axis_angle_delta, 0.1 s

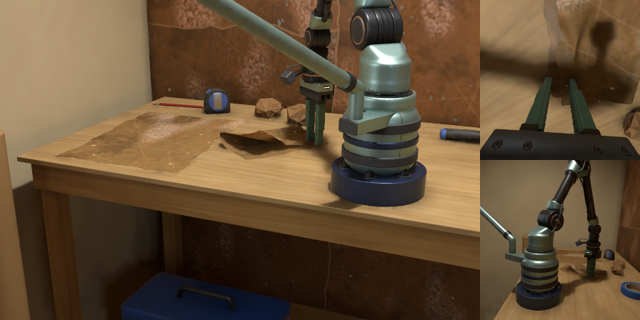R 278 -111 836, 0 0 -100, 98 -22 0, 27. Camera -701 888 1259, 74 -59 -32, -62 -78 -1

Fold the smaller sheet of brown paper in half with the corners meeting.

position: 0.0 0.0 -0.6; rotation: -0.92 0.39 0.05 0.1
